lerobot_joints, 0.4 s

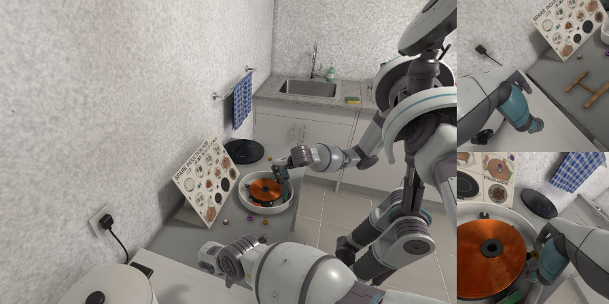R joints 13 23 -37 127 -19 -110 80, 453 -145 830, 1 1 -100, 67 -74 0, 14, tips 24 34 133, 26 82 135, 9 54 89. L joints 28 93 -44 115 71 -27 14, 522 502 954, 1 0 -100, -95 31 -1, 50, tips 21 -10 153, 21 -106 155, 8 -54 93. Torso joints 550. Base. Camera 301 879 1702, 33 -76 -56, -93 -37 -4
{"right_j1.pos": 12.7, "right_j2.pos": 22.9, "right_j3.pos": -37.1, "right_j4.pos": 126.7, "right_j5.pos": -19.0, "right_j6.pos": -109.8, "right_j7.pos": 80.2, "right_grip.pos": 12, "right_thumb_x.pos": 24.2, "right_thumb_y.pos": 34.0, "right_thumb_z.pos": 132.8, "right_index_x.pos": 26.2, "right_index_y.pos": 82.3, "right_index_z.pos": 134.8, "right_middle_x.pos": 8.9, "right_middle_y.pos": 53.8, "right_middle_z.pos": 88.6, "left_j1.pos": 28.3, "left_j2.pos": 93.4, "left_j3.pos": -44.2, "left_j4.pos": 114.7, "left_j5.pos": 71.4, "left_j6.pos": -27.4, "left_j7.pos": 14.3, "left_grip.pos": 42, "left_thumb_x.pos": 21.2, "left_thumb_y.pos": -10.1, "left_thumb_z.pos": 153.0, "left_index_x.pos": 21.0, "left_index_y.pos": -105.9, "left_index_z.pos": 154.5, "left_middle_x.pos": 8.4, "left_middle_y.pos": -54.4, "left_middle_z.pos": 92.6, "t1.pos": 550.2, "forward.pos": 0.0, "left.pos": 0.0, "turn_left.pos": 0.0}

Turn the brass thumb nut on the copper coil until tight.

{"right_j1.pos": 14.3, "right_j2.pos": 42.5, "right_j3.pos": -40.1, "right_j4.pos": 131.1, "right_j5.pos": 4.2, "right_j6.pos": -78.0, "right_j7.pos": 55.0, "right_grip.pos": 11, "right_thumb_x.pos": 24.2, "right_thumb_y.pos": 34.1, "right_thumb_z.pos": 132.9, "right_index_x.pos": 26.1, "right_index_y.pos": 81.8, "right_index_z.pos": 134.7, "right_middle_x.pos": 8.9, "right_middle_y.pos": 54.0, "right_middle_z.pos": 91.8, "left_j1.pos": 28.3, "left_j2.pos": 93.4, "left_j3.pos": -44.2, "left_j4.pos": 114.6, "left_j5.pos": 71.8, "left_j6.pos": -27.2, "left_j7.pos": 14.0, "left_grip.pos": 41, "left_thumb_x.pos": 21.2, "left_thumb_y.pos": -10.4, "left_thumb_z.pos": 153.0, "left_index_x.pos": 21.0, "left_index_y.pos": -106.1, "left_index_z.pos": 154.5, "left_middle_x.pos": 8.4, "left_middle_y.pos": -54.0, "left_middle_z.pos": 91.8, "t1.pos": 549.8, "forward.pos": -0.1, "left.pos": 0.0, "turn_left.pos": 0.0}
